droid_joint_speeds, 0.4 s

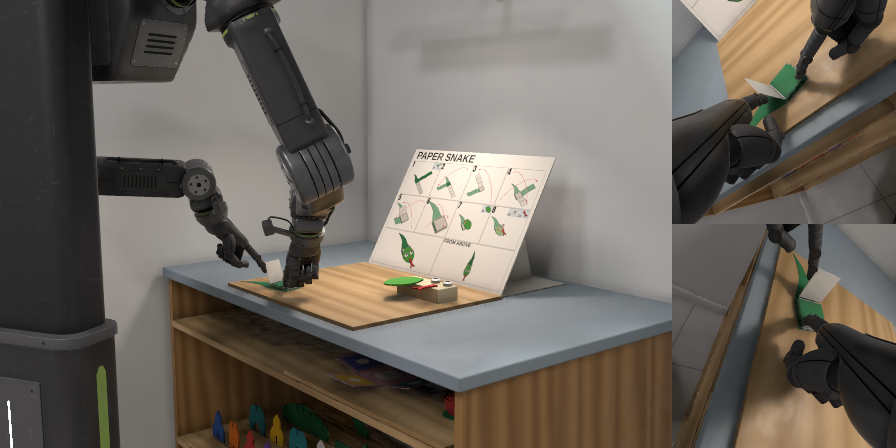R joints 4 26 -34 89 28 -53 -8, 404 -155 16, -16 -12 -98, 78 59 -19, 0, tips 22 70 73, 22 124 77, 5 34 54, -8 31 49, -20 31 46. L joints 18 13 -55 86 10 -64 31, 411 1 44, -21 9 -97, -89 40 22, 0, tips 22 -70 73, 22 -120 82, 4 -34 53, -8 -32 49, -20 -31 45. Torso joints 913. Base. Camera -969 -843 381, 90 40 -15, 40 -92 -1

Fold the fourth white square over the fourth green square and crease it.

[0.00, 0.00, 0.00, 0.04, -0.01, -0.04, 0.02, 1.00, 0.000, 0.000, 0.000, 0.000, 0.000, 0.000, 0.000, 0.000, 0.000, 0.000, 0.000, 0.000, 0.000, 0.000, 0.000, 0.23, -0.22, -0.07, -0.37, 0.26, -0.08, -0.34, 1.00, 0.000, 0.000, 0.000, 0.000, 0.000, 0.000, 0.000, 0.000, 0.000, 0.000, 0.000, 0.000, 0.000, 0.000, 0.000, 0.000, 0.000, 0.000, 0.000]
